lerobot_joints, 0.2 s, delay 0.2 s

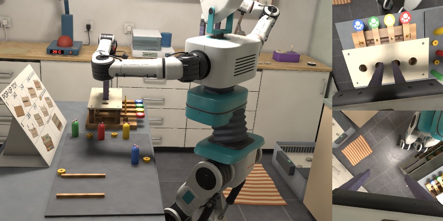R joints -9 118 35 107 -56 103 -148, 346 -371 312, 0 0 -100, 0 100 0, 128. L joints 83 41 -76 91 -95 99 -86, 506 217 108, 0 0 -100, -71 71 0, 29. Torso joints 340. Base. Camera -763 1410 693, 57 -75 -35, -78 -63 7
{"right_j1.pos": -9.1, "right_j2.pos": 117.7, "right_j3.pos": 34.8, "right_j4.pos": 107.1, "right_j5.pos": -55.9, "right_j6.pos": 102.7, "right_j7.pos": -148.2, "right_grip.pos": 100, "left_j1.pos": 83.4, "left_j2.pos": 40.5, "left_j3.pos": -76.5, "left_j4.pos": 90.7, "left_j5.pos": -95.0, "left_j6.pos": 99.3, "left_j7.pos": -85.8, "left_grip.pos": 23, "t1.pos": 339.8, "forward.pos": 0.0, "left.pos": 0.0, "turn_left.pos": 0.0}

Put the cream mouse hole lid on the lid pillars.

{"right_j1.pos": -9.1, "right_j2.pos": 117.7, "right_j3.pos": 34.8, "right_j4.pos": 107.1, "right_j5.pos": -55.9, "right_j6.pos": 102.7, "right_j7.pos": -148.2, "right_grip.pos": 100, "left_j1.pos": 82.5, "left_j2.pos": 40.6, "left_j3.pos": -76.8, "left_j4.pos": 90.7, "left_j5.pos": -95.6, "left_j6.pos": 98.4, "left_j7.pos": -85.9, "left_grip.pos": 0, "t1.pos": 339.9, "forward.pos": 0.0, "left.pos": 0.0, "turn_left.pos": 0.0}
